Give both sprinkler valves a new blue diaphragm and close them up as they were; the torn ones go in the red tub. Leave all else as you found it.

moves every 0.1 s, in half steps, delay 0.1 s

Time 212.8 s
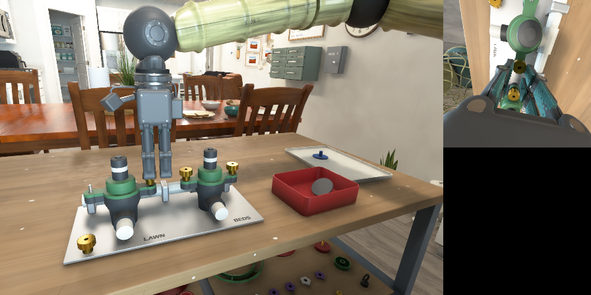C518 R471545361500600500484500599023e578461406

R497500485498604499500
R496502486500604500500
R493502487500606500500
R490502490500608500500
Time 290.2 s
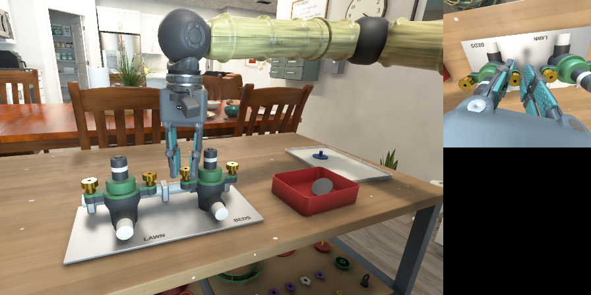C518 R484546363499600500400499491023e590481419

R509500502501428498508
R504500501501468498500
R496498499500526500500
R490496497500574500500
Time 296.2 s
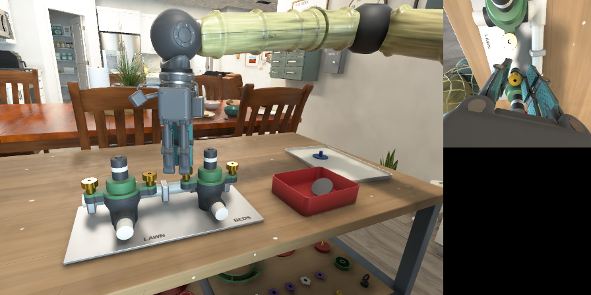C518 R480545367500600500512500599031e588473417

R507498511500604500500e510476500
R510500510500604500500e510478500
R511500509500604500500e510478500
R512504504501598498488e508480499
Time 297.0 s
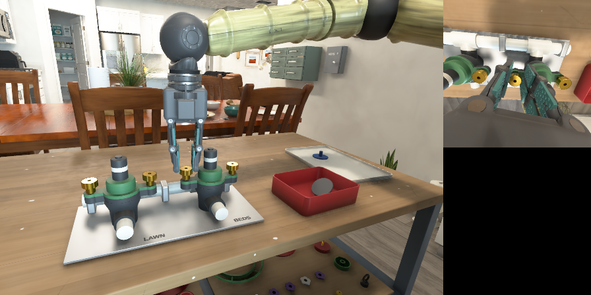C518 R483545370500600500598500518025e591466417

R491500492500400500500
R490500490500396500500
R492500488500396500500e489530501
R494500488500396500500
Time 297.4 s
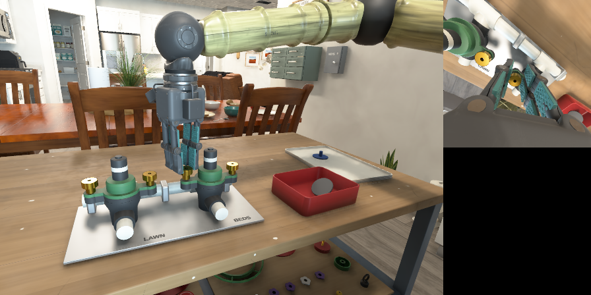C518 R481545369500600500567500574025e589469416

R497500487497394500500
R500500487497392500500
R501500486500392500500
R506500487500392500500e497524503
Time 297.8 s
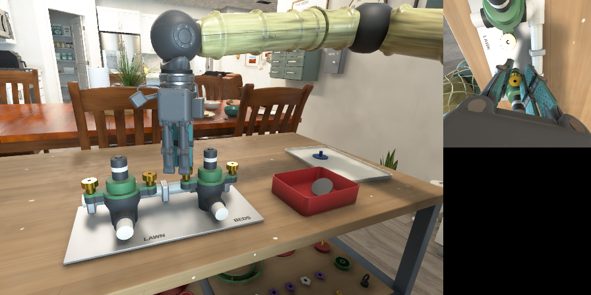C518 R480545367500600500495500600025e588474417

R507500488498392499500
R509500489498392499500
R512500492498392499500
R512500494498392499500
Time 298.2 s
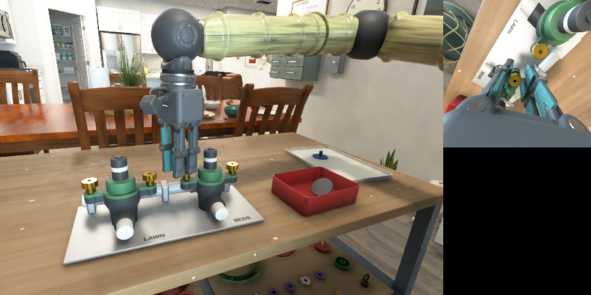C518 R481545364500600501424499565025e588478417

R514500496498394499500e511518509
R514500499498396499500e511518509
R514500501500396500500e511516509
R513500503500398500510e509512508
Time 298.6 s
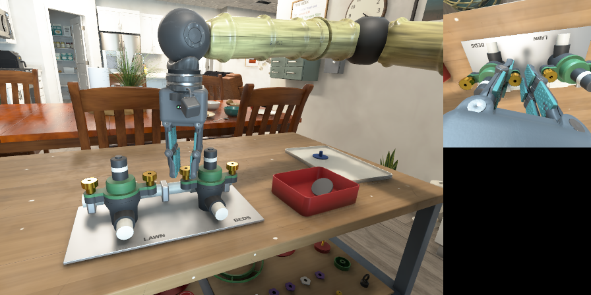C518 R484545363499600500400499492025e590481419

R509500502501430498506e506510505
R504500501501470498500e502504501
R496498499500524500500
R490496497500574500500
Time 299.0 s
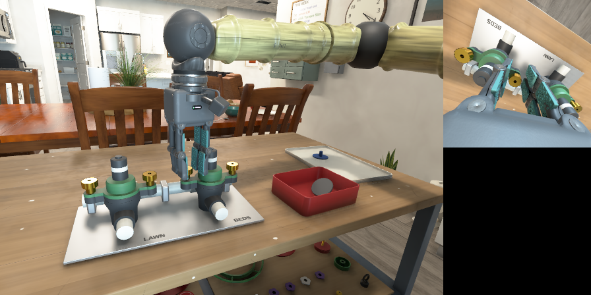C518 R486545364500600500417500444031e591483420

R488496496500598500500
R487498497500604500500e491488492
R487500500498604499500e492492494
R487500503500606500500e492488494
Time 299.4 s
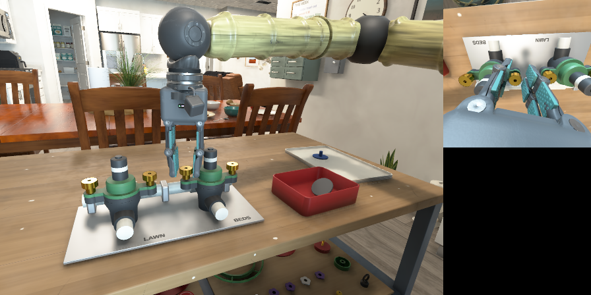C518 R483545363500600500400500504031e590480419

R488498506500608500500e492486494
R488498508500608500500e494488495
R491500511500608500500
R496502512500608500500
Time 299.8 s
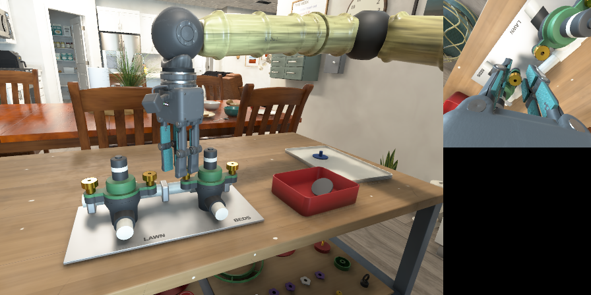C518 R481545364500600500434500575031e588478417

R497500513500608500500
R499498514500608500500
R501500514500606500500e506484499
R504500511500604500500e507486501
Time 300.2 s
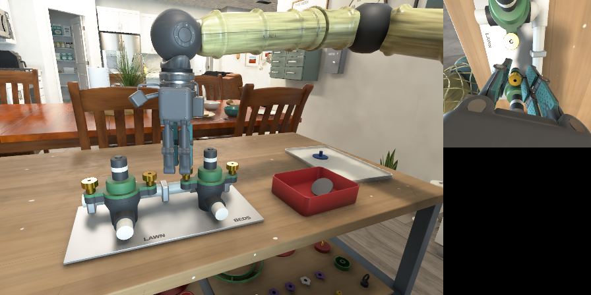C518 R480545367500600500508500600031e588473417

R507500511501602498500e506484499
R508498509501604498500
R509500508500604500500
R512502507500602500488
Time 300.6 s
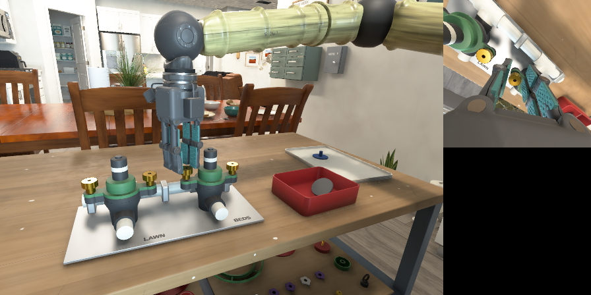C518 R481545369500600500576500566031e590469417

R510502503500574500500
R506500499500536500500
R500502497501480498500
R492500494501430498500e492522501
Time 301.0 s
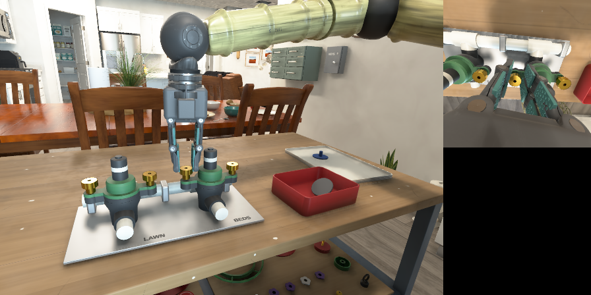C518 R483545371500600500599500517025e591465417

R491500492500402500500
R490500490500394500500
R492500488500392500500
R494500488497392500500
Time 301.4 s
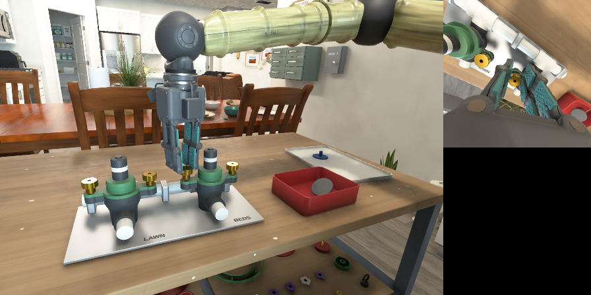C518 R481545369500600501571499571025e589469416

R496502486498392499500e495528503
R500500484500392500500e495530503
R501500486499390502500
R506500487498390499500
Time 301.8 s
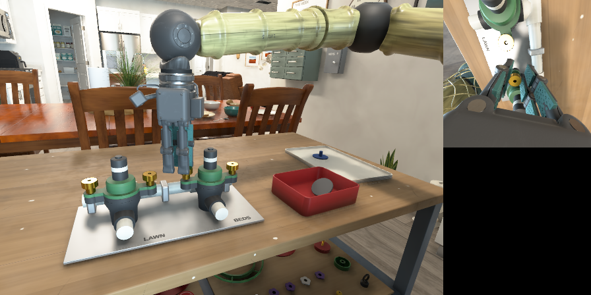C518 R480545367500600501500499600025e588474417

R507500488498390499500
R509500489498390499500
R512500492498390499500
R513500493498390499500e507522508
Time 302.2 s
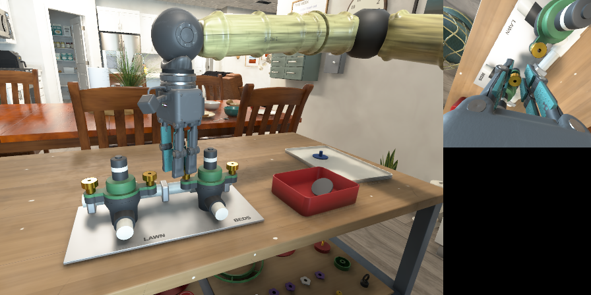C518 R481545364499600500427499569025e588477417

R514500496498392499500e507524508
R514500499498396499500e509516508
R514500501500396500500e508512506
R513500503501396498500e508512506
